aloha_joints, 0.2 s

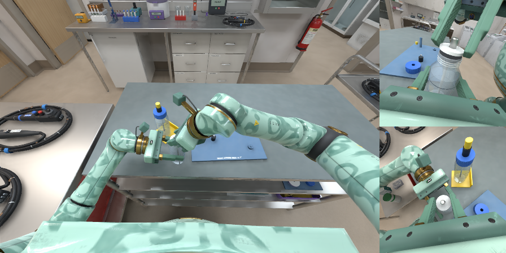R joints 61 22 -71 126 -157 92 -1, 364 56 157, 25 56 -79, 91 -41 0, 34. L joints 8 20 -18 106 -111 85 -97, 362 39 79, 0 -98 -21, -100 0 0, 57. Torso joints 403. Camera 120 1 532, 61 1 -79, 2 -100 0
[0.135, 0.354, -0.309, 1.848, -1.944, 1.485, -1.697, 0.52, 1.071, 0.392, -1.235, 2.193, -2.740, 1.603, -0.012, 0.31, 0.403]

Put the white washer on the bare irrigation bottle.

[0.135, 0.354, -0.310, 1.845, -1.945, 1.485, -1.698, 0.43, 1.058, 0.394, -1.242, 2.185, -2.748, 1.588, -0.013, 0.00, 0.403]
